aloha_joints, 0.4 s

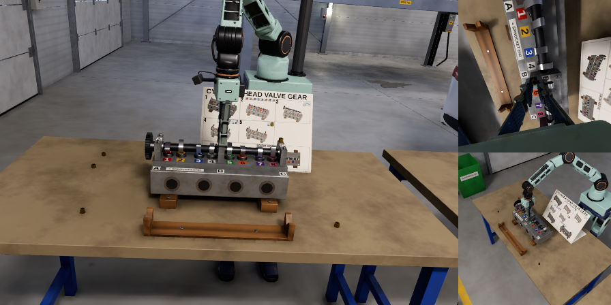R joints 42 52 34 76 -30 61 -98, 585 -228 1001, 0 0 -100, -100 -8 0, 12. Torso joints 446. Base. Camera 1587 -290 1387, -92 8 -39, 5 100 7
[0.736, 0.900, 0.595, 1.325, -0.529, 1.070, -1.718, 0.09, 0.446, 0.000, 0.000, 0.000]

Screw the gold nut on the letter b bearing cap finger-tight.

[0.627, 0.856, 0.400, 1.321, -0.353, 1.032, -0.965, 0.05, 0.446, 0.000, 0.000, 0.000]
